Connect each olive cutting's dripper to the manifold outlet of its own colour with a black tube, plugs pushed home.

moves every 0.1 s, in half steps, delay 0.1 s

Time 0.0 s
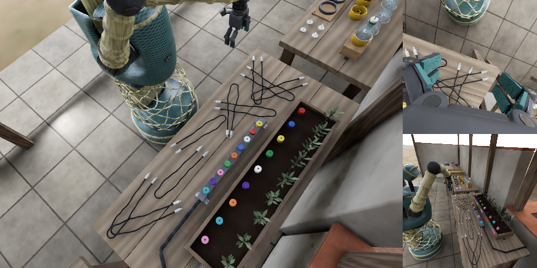C566 R523723474500600500559500581112e431618413

hold
R500494500
R500482500e500482500
R500466500e500464500
R500452500e500454500
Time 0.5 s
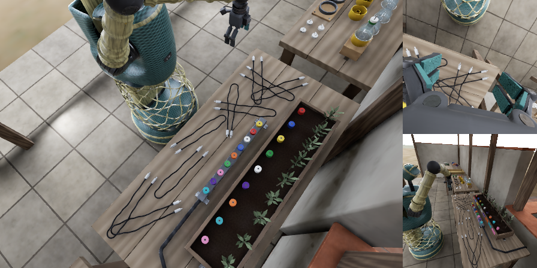C566 R524719474500600500559500581112e430614413

R499446502e497454500
R500450500e497456500
R500458500e500458500
R500460500e502460501
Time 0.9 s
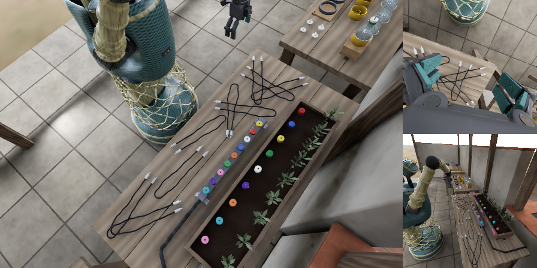C566 R523708474500600500559500581112e430605413

R500460500e500458500
R500466500e504460501
R500482500e506472499
hold
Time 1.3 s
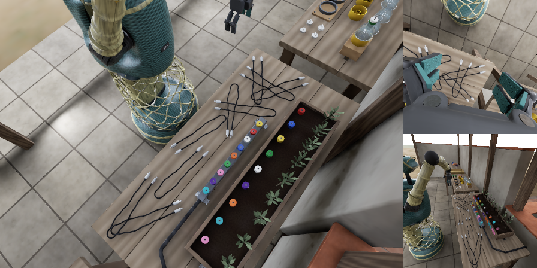C566 R523701474500600500559500581112e431597413

hold
hold
hold
R500498500500500500460
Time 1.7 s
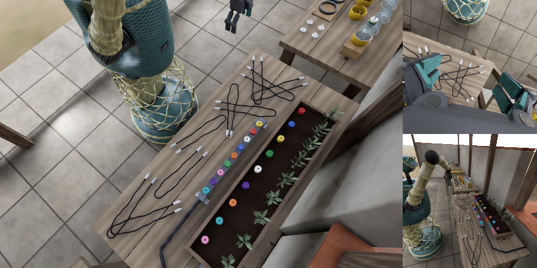C566 R523701474500600500559500581112e431597413

R497502490500500500460
R492508477500498500460
R486514458502492501460
R479520440502486504460
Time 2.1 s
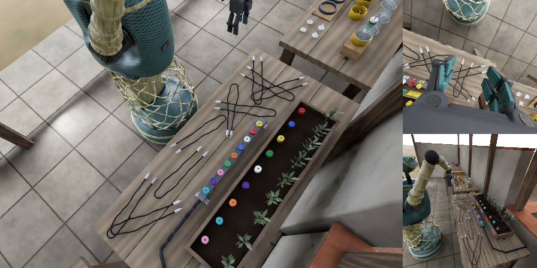C566 R522703469500600500557500582053e429597409

R471528417504478505473e481528413
R468534401507472505500e475540391
R465538394508470506500e469546389
R464538396507468505500e465550394
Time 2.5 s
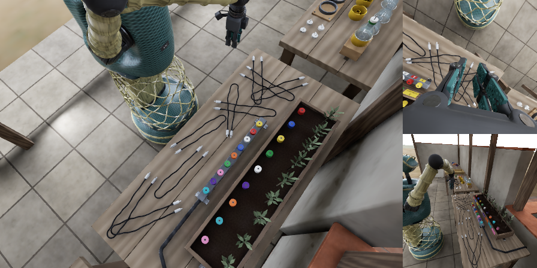C566 R515710448496600505540497592026e423605388

R466538397506466502500e460554398
R464538396506466502500e454556403
R464540396507468500500e449558409
R464540396506468499500e446558414
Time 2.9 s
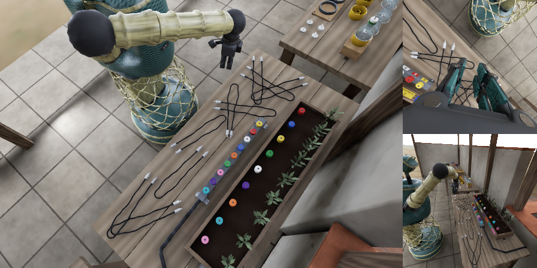C566 R507719425494599509516492598026e413618366

R466538397504468498500e442560419
R466540397505468496500
R466542397503468495500
R466540397502468494500e434560441
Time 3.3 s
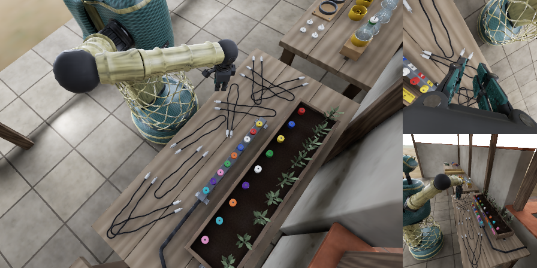C566 R500728402494599512491488599026e400631350

R466542397502468494500e435562443
R467542398499468494500e436560452
R467542398497468493500e438556460
R467544398496468492500e437554465
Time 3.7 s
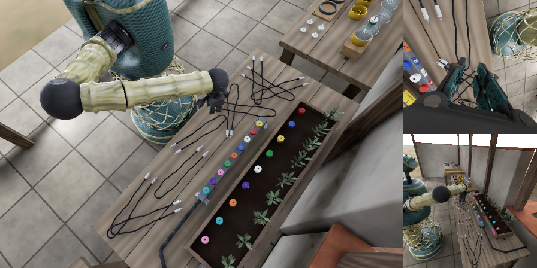C566 R492737380496599511467488593026e385645338

R467544398495468494500e442554468
R467548398493468495500
R469550399492468494500
R469550402492470494500e451544482
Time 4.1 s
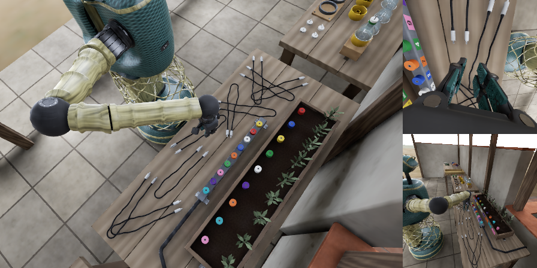C566 R485748357499600507444493583026e373656332

R473548414491472496500e462542485
R477546429490478497500e474532489
R485540450491484499500e486522492
R492530467494488501500e492516494
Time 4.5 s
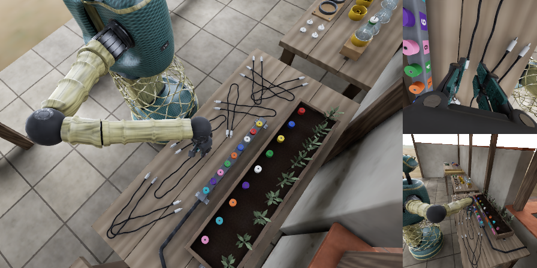C566 R480758341500600502431499572026e366664329

R496520482496494499500e500510497
R499514492
R501508498
R502504501500498500500
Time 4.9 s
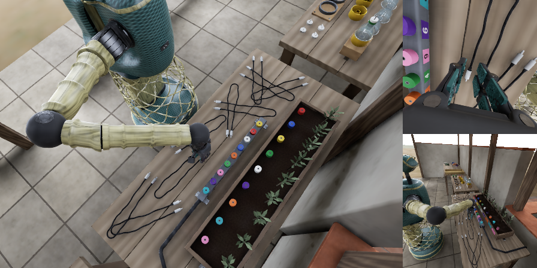C566 R479762339500600500429500570026e365666329

hold
hold
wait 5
R502502504499502502500
R503508507
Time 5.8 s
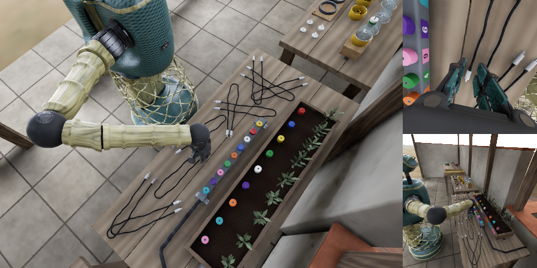C566 R479762339500600500428500570026e366665329

R503516507
R503522507500502500500
R502524504
R500522503
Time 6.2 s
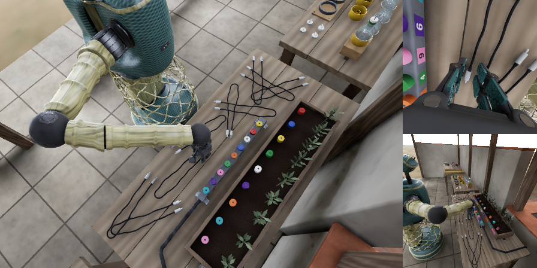C566 R480766340499600500429500571026e368666328

R500518503
R500512503
R500506500
R500502500
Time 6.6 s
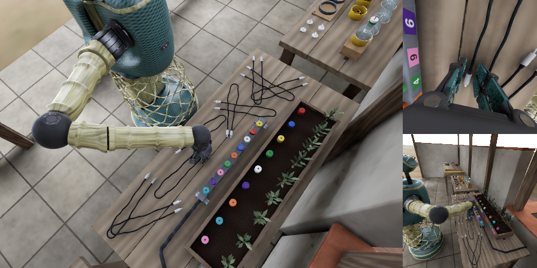C566 R480770340500600500430500571026e369667328

hold
hold
R502500501500500500474
hold
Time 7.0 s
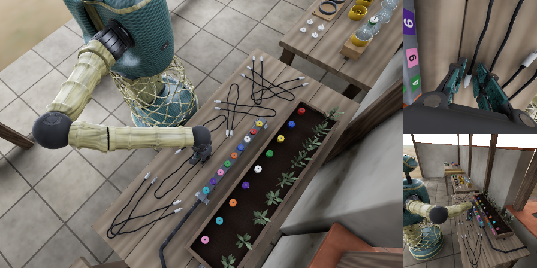C566 R480770340500600500430500571025e369667328

hold
hold
hold
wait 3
R499488502e493502500
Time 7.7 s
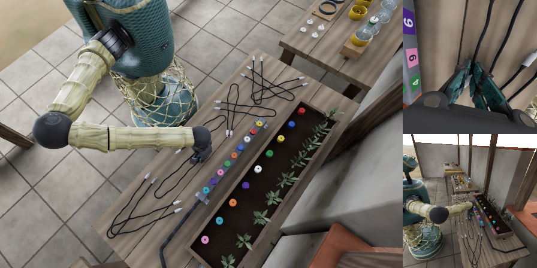C566 R480770340500600500430500571011e369667328

R499472502e489498502
R500450500e488486506
R501432498495500504500e493472510
R502422494482504512500e517450517
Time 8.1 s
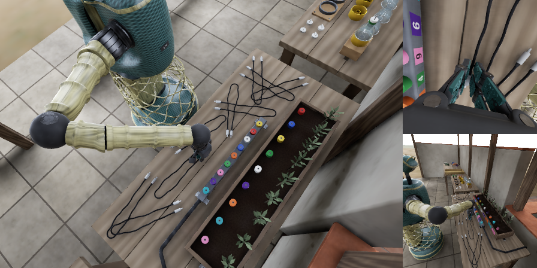C566 R479763340500600500430500571011e367664329

R504426491469504519500e547430527
R505440489458502524500e567422533
R504456488454500523500e575424536
R504468488450496521500e578430539
